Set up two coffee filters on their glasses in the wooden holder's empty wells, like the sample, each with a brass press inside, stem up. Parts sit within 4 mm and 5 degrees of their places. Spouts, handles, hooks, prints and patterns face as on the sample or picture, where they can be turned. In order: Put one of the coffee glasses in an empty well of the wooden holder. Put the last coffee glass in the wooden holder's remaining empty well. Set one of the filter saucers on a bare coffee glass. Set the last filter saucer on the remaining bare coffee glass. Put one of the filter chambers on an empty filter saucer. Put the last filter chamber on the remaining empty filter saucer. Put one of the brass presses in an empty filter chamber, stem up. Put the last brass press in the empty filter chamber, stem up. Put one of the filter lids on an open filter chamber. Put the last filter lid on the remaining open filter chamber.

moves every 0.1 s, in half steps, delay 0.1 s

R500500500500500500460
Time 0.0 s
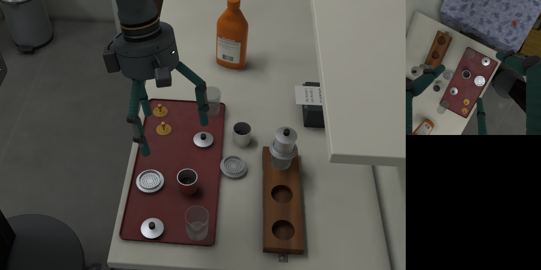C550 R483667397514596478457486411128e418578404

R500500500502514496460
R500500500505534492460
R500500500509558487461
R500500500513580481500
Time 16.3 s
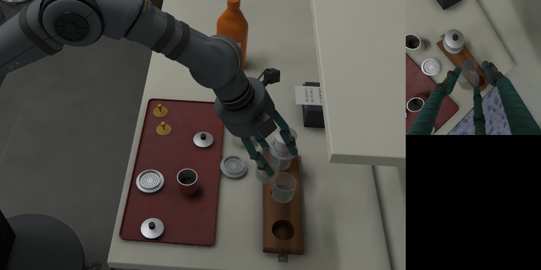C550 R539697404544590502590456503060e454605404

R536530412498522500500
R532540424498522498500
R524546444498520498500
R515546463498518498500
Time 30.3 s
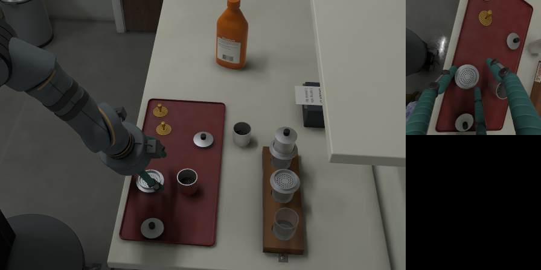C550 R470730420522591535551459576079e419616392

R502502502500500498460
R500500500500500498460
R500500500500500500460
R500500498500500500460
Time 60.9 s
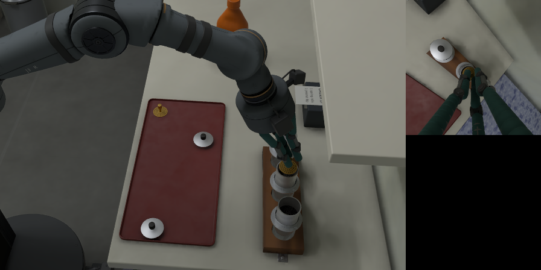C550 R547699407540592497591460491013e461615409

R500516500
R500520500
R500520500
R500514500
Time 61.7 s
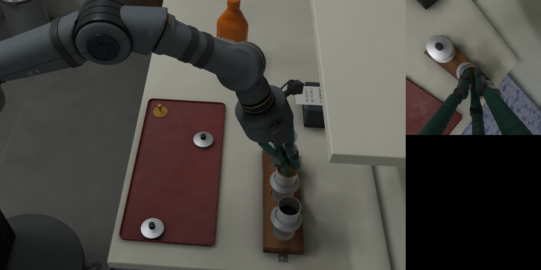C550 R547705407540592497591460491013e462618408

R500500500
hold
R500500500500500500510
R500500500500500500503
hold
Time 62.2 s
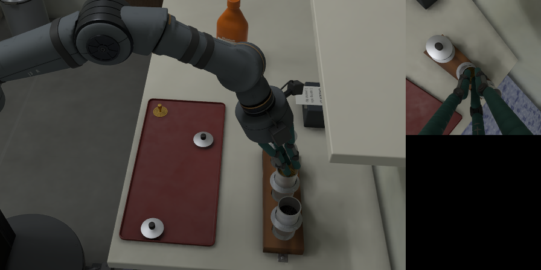C550 R547706407540592497591460491015e462618408

hold
hold
hold
R500484500
R498466502
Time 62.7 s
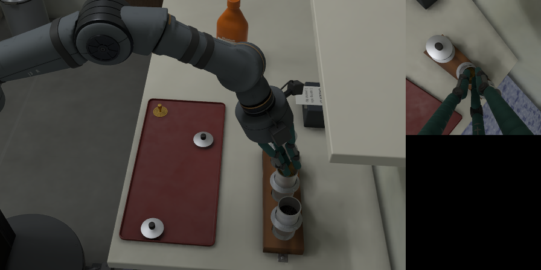C550 R547706407540592497591460491016e462618408

R479454515500496500500
R458456531500490500517e462446501
R434468549500486500500e450442504
R417486560500482500500e441442508
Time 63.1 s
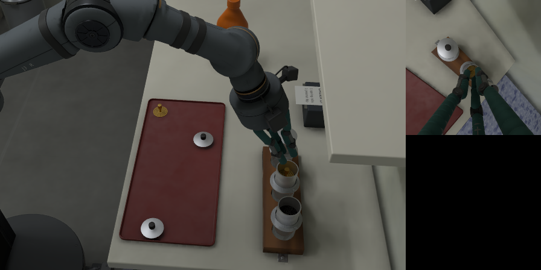C550 R543697410540591498591460495016e457610409

R413500568500478500500e441452510
R413508568500476502500e447460512
R413514568502476502500
R413516568502478502500
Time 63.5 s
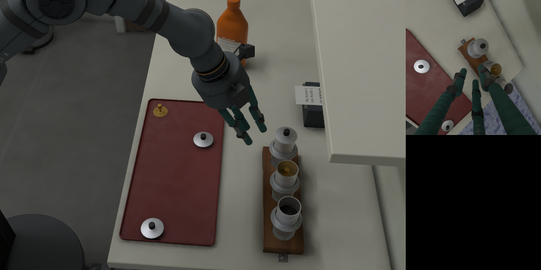C550 R524696424541591503591459509033e445599411

R413520568502478502500
R415522568500476502500
R415524568500476502500
R415526570502476502500
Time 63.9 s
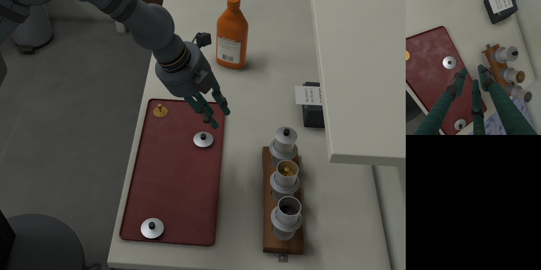C550 R505700439540591511588458525033e435593415

R417528570502478502500
R417534568500478502500
R415538570500476502500
R419540570502476500500
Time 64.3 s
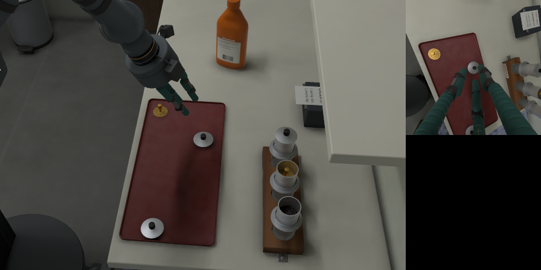C550 R487706454537591517582459539033e428593421

R427542567502476500500
R438544560502478502500
R454544549502480502500
R471540536502484502500
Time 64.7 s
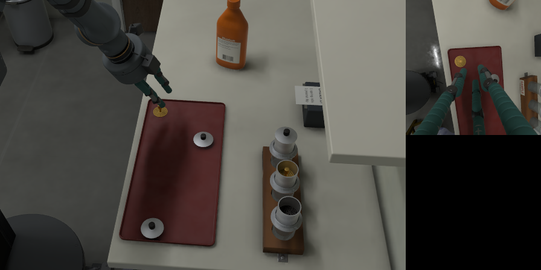C550 R472715468534591524574459553033e420601427

R486530523500488500500
R497520514500494500500
R500510504
R500504500
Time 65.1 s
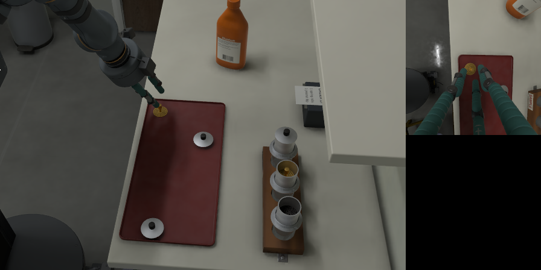C550 R468721473531591527569459559033e421606431

hold
R500500500500498500500
hold
R500500500500500500500
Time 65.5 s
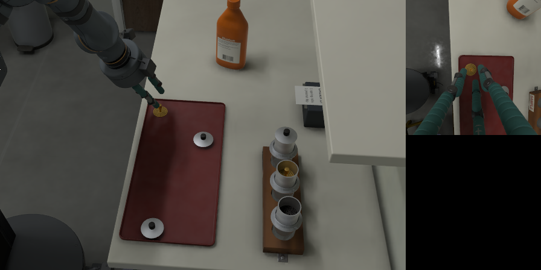C550 R468722474531591527569459559033e421606431

R500500500
hold
R502502500
R506510502
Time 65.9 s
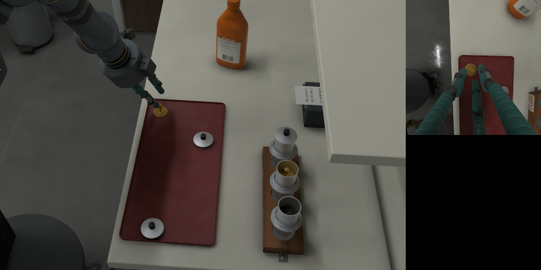C550 R468722474531591527569459559033e421606431

R508518503
R512524505
R514528507
R510524507
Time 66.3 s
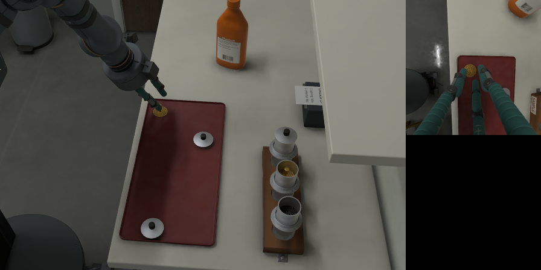C550 R470726474531591527569459559033e423609432

R506516504500500500467
R504510504
R504506502
hold
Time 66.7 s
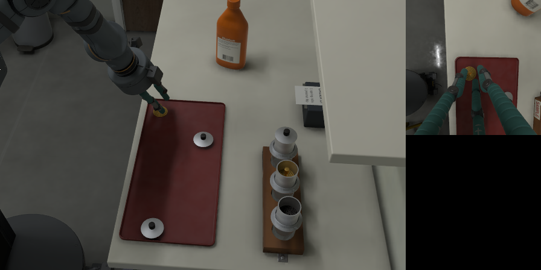C550 R471730475531591527569459560026e425613434

hold
hold
hold
hold
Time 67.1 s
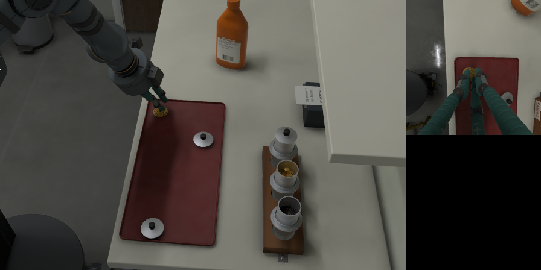C550 R472730475531591527569459560013e425614434

hold
hold
hold
hold
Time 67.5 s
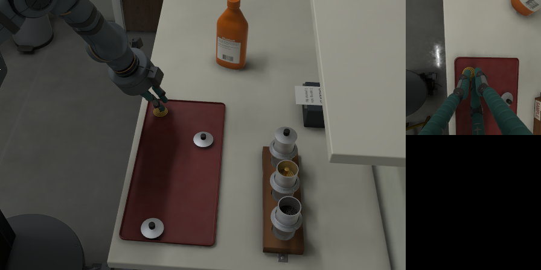C550 R472730475531591527569459560013e425614434

hold
R500484500
R502464498
R513448485500504500500
R524440472500510500500e502450478
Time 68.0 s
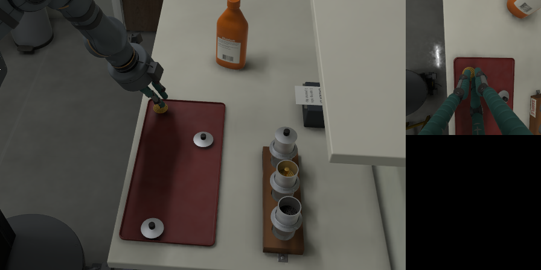C550 R472725475531591527569459559013e425610433

R540440453500514500500
R551442438498518500500
R559450430498520500500
R562454424500522500500
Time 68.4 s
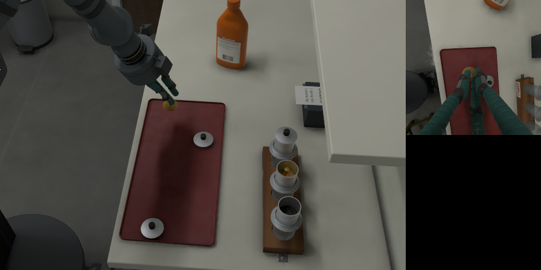C550 R481712464534591523576459551013e427599427

R564458420500522500500
R566462421498522500500
R568464419498522500500
R566468421500522500500
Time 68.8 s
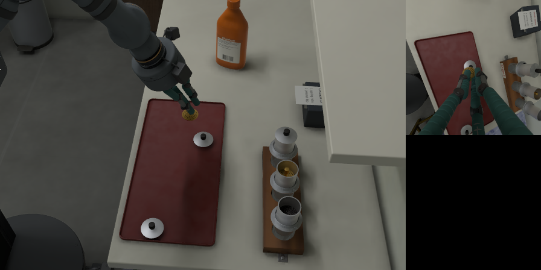C550 R494703447537591517583459538013e430594418

R566472419500522498500
R564474418498522498500
R564474418498522498500
R566476421498522498500
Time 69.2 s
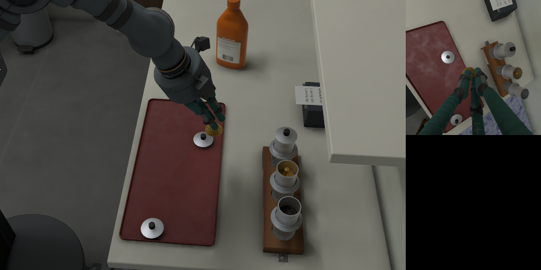C550 R507697431539591512588459525013e434594409

R566480421498522500500
R566482417500522500500
R566484417500522498500
R566486419498522498500
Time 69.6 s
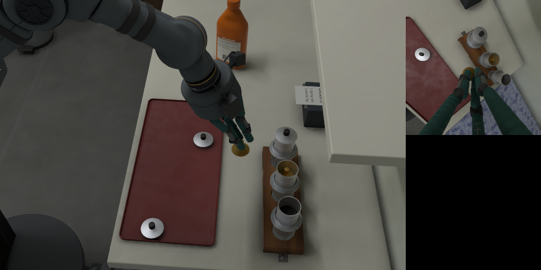C550 R523692411540592505591460508013e441597403

R566490419498522498500
R564496420498522498500
R560504424498522498500
R555510430498522498500
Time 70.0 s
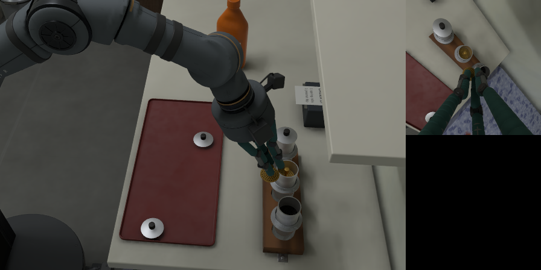C550 R537691394540592498591460493013e450604398

R544518447498520498500
R531526464498514498500
R517524481498510498500
R509518493
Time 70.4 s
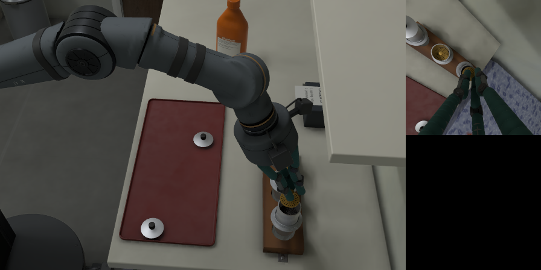C550 R545695383539592492590460482013e459614396

R504508498
R500504500500502500500
hold
R500500500500500500500
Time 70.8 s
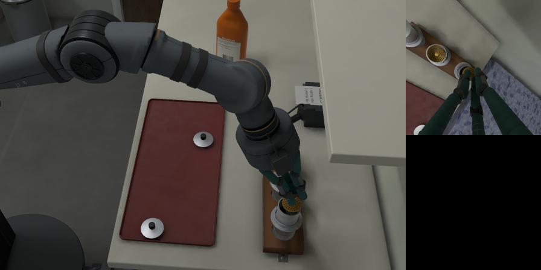C550 R546697382540591491589459480013e460617396

hold
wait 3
R496502504
R494504506
R498506504
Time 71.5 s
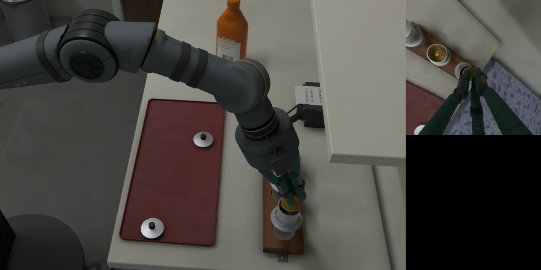C550 R546698383540591491589459480013e460616396

R500508500
R500510500
R500510500
R500510500
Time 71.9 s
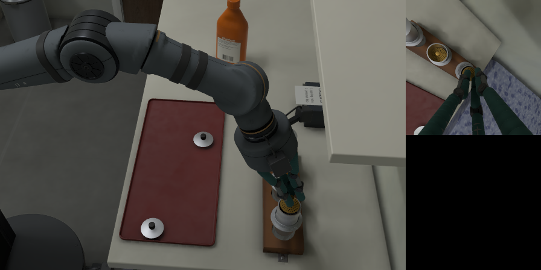C550 R545699383540591491589459480013e460617396

R500512500
R500516500
R500518500
R500518500
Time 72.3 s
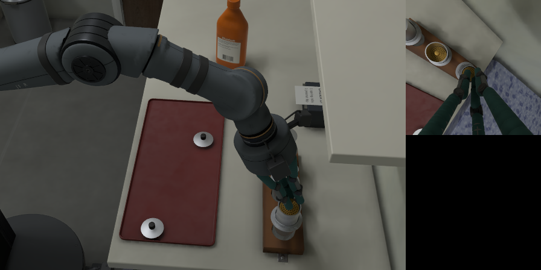C550 R545702383540591491589459480013e460618396

R500516500
R500510500
R500506500
hold
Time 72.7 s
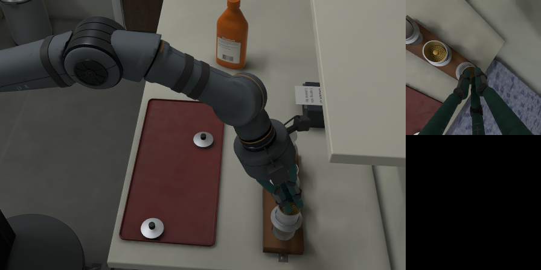C550 R545705383540591491589459480013e461620396

hold
hold
R500500500500500500510
R500500500500500500503
hold
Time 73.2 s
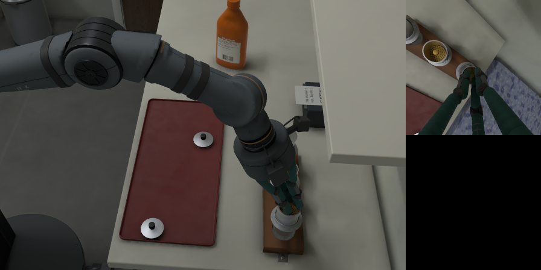C550 R545706383540591491589459480016e461620396

hold
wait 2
R500484500
R498468504
R485460519500496500500
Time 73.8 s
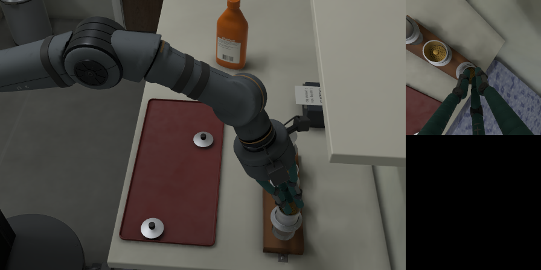C550 R545705383540591491589459480016e460619396

R469466538500492500521
R454480557500490502500e463452515
R443498572500486502500e461458519
R438510580500484502500
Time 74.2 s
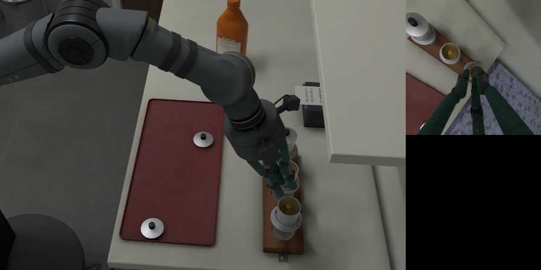C550 R539698390540591493590459484022e455610398

R438514578502482502500
R440518578502482504500
R440522576502484504500
R442524578502482504500
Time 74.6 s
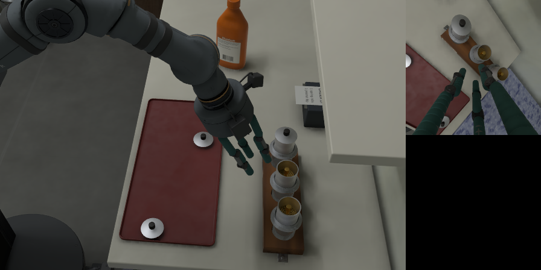C550 R526700408540592498592460496037e447602404

R442526576500482502500
R442530576500482502500
R442532576502482504500
R444534576502484504500
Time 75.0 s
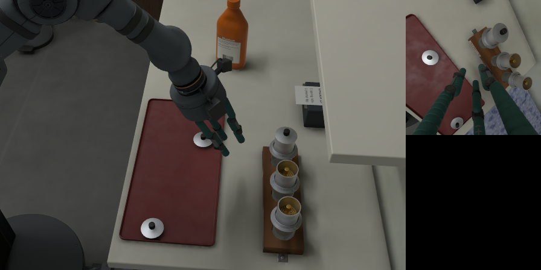C550 R513706425539592503592461509037e442599411

R446538576502484502500
R451540571500482502500
R457540563500482502500
R470540550502484502500
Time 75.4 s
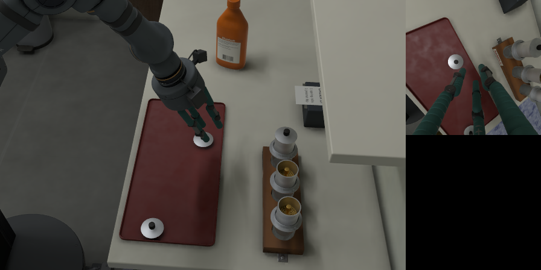C550 R502714441537593508590462520037e440601419

R481536535502488502500
R490528521502492502500
R499520512
R500512504500498500500
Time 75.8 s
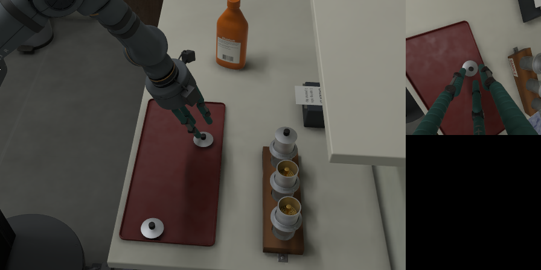C550 R498722449535593512589463528037e440606424

hold
hold
R504508498
R510520501
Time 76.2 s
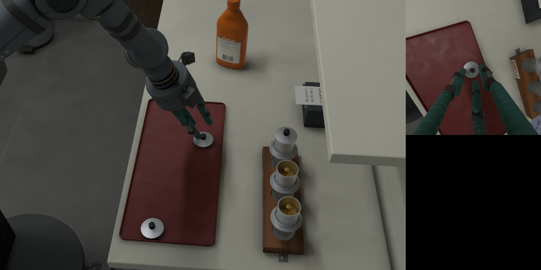C550 R498723449535593512588463529037e441607424

R512528501500500502500
R514528501
R510524501
R508516501500500500463
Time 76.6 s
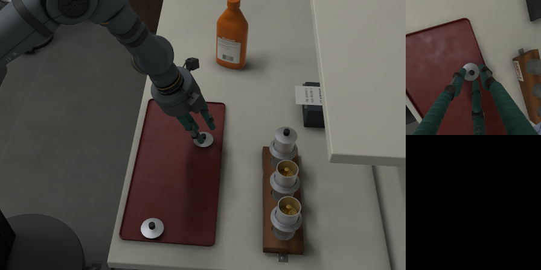C550 R500729450534593512589464529037e445612426

R504510500
R504506502
R502504502
hold
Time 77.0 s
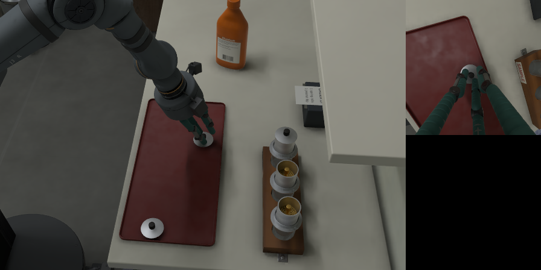C550 R501731450534593512589464529021e446614426

hold
hold
hold
R500484500
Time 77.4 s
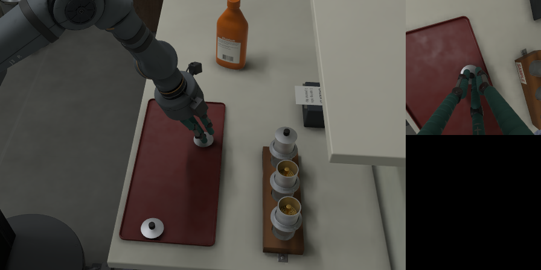C550 R501731450534593512589464529017e446614426

R502466498
R515450485498504500500
R532442468498508500500
R550438453500512500500
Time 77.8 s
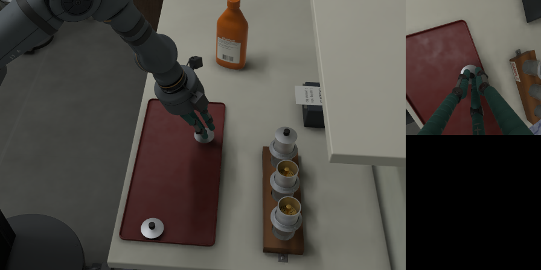C550 R503725449534593512589464528017e446609426

R562440442500514500500
R569444437500516500500
R569448435500518500500
R569452433498518500500
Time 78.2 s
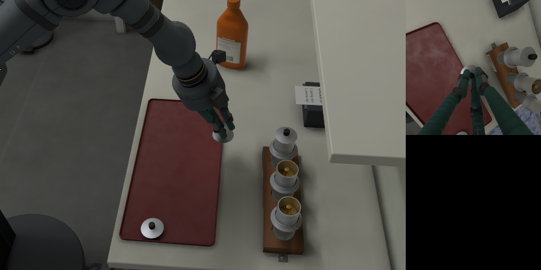C550 R515712437535593509591464519017e448602419

R571456433498516498500
R573458431498518498500
R573462429498518498500
R569470435500518500500
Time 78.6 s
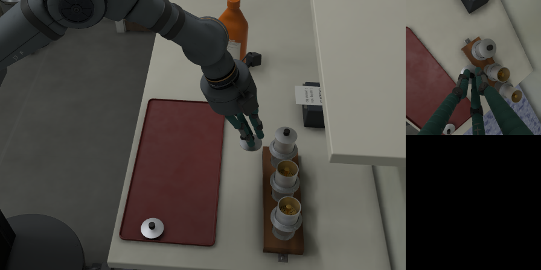C550 R530701422535594504593465507016e453604413

R564478441500518498500
R554490450498516498500
R541500461498512498500
R526508478498508498500
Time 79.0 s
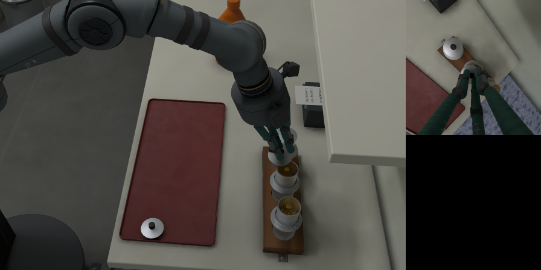C550 R544697409535594500594465495016e461612410

R513512489
R504508496
R500504500500502500500
hold
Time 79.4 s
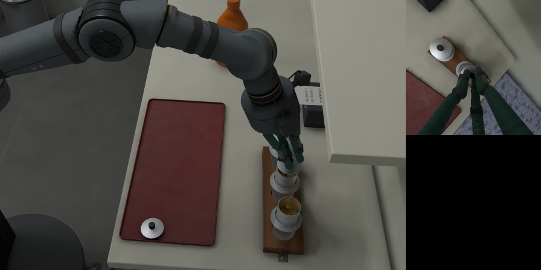C550 R547699406536593497593464492016e464617409

R500500500
hold
hold
hold
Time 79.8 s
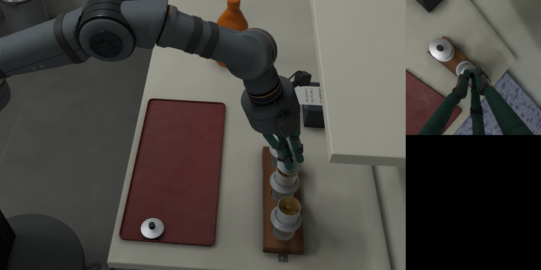C550 R547699406535594497593465491016e464617409

R500502504
R500506504
R500510504
R500512502
